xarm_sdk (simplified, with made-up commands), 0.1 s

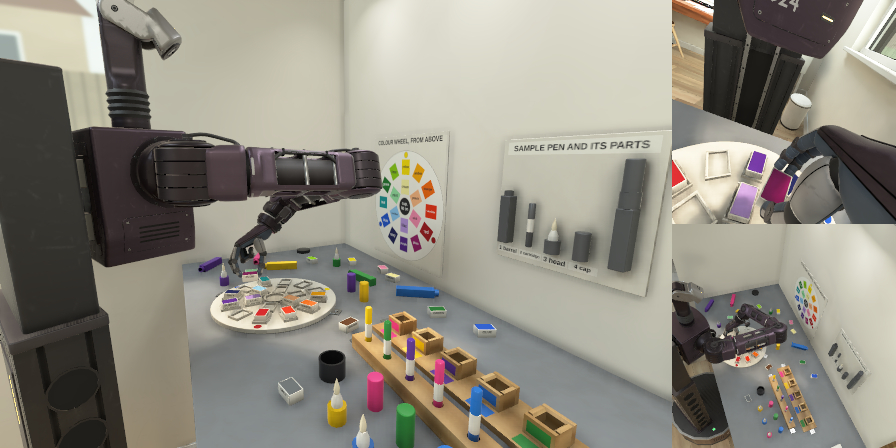R 264 -21 82, -19 -26 -95, -81 59 0, 31, tips 13 18 104, 20 61 105, 5 61 105, -8 36 47, -18 35 43. Base. Camera -186 -688 349, 74 64 -19, 65 -76 -1
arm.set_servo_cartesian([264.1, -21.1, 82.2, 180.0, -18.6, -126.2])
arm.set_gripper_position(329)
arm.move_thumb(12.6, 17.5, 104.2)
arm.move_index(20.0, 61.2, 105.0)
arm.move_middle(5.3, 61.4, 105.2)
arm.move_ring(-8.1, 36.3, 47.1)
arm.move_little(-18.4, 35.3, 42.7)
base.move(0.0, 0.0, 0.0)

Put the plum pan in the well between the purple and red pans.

arm.set_servo_cartesian([245.2, -36.4, 81.0, 180.3, -19.2, -115.8])
arm.set_gripper_position(172)
arm.move_thumb(14.0, 31.7, 101.1)
arm.move_index(19.5, 53.9, 104.0)
arm.move_middle(4.5, 54.9, 103.7)
arm.move_ring(-8.3, 35.6, 46.7)
arm.move_little(-18.2, 35.4, 42.8)
base.move(-0.2, 0.0, 0.0)
